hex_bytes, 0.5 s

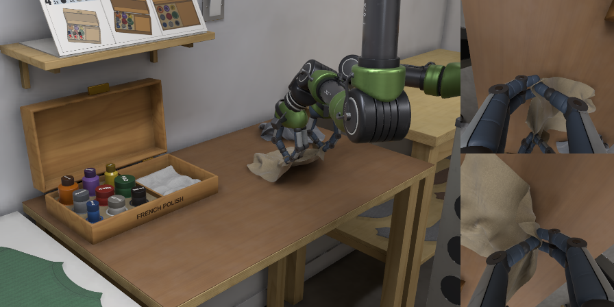R 270 630 1561, 0 100 1, 99 0 -13, 0, tips 0 -5 142, 12 6 144, -12 6 144. L 158 604 1414, 0 100 0, -76 0 65, 0, tips 0 4 142, 12 -5 144, -12 -6 144. Base. Camera 1527, 0 39 92, 100 -1 0

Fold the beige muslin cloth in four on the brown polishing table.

6569AB9477FF7FF6F6FFF8008008008008008008008008008775689DA7FD80A867FFF800800800800800800800800800800800800
